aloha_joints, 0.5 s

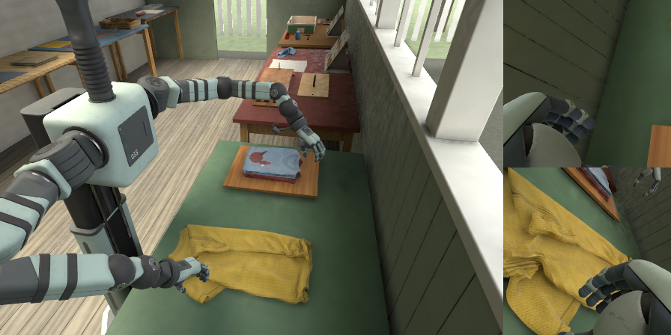R joints 109 83 36 130 21 3 -118, 337 -224 878, 5 7 -100, 49 87 8, 41, tips 13 12 105, 18 66 105, 3 66 105, -11 67 102. L joints 69 58 115 76 50 0 -116, 612 325 963, 18 0 -98, -80 58 -15, 44, tips 13 -11 104, 18 -68 105, 3 -68 105, -10 -68 102. Torso joints 785. Base. Camera 621 -679 1610, -19 80 -58, 98 22 -2
[1.204, 1.010, 2.014, 1.334, 0.874, -0.003, -2.021, 0.54, 0.013, -0.011, 0.104, 0.018, -0.068, 0.105, 0.003, -0.068, 0.105, -0.010, -0.068, 0.102, 1.903, 1.443, 0.623, 2.269, 0.363, 0.050, -2.059, 0.51, 0.013, 0.012, 0.105, 0.018, 0.066, 0.105, 0.003, 0.066, 0.105, -0.011, 0.067, 0.102, 0.785, 0.000, 0.000, 0.000]

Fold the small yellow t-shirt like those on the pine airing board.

[1.203, 1.010, 2.014, 1.335, 0.874, -0.003, -2.020, 0.55, 0.013, -0.011, 0.104, 0.018, -0.068, 0.105, 0.003, -0.068, 0.105, -0.010, -0.068, 0.102, 1.834, 1.358, 0.603, 2.178, 0.265, -0.023, -2.120, 0.32, 0.013, 0.016, 0.105, 0.018, 0.062, 0.105, 0.003, 0.062, 0.105, -0.011, 0.063, 0.102, 0.785, 0.000, 0.000, 0.000]
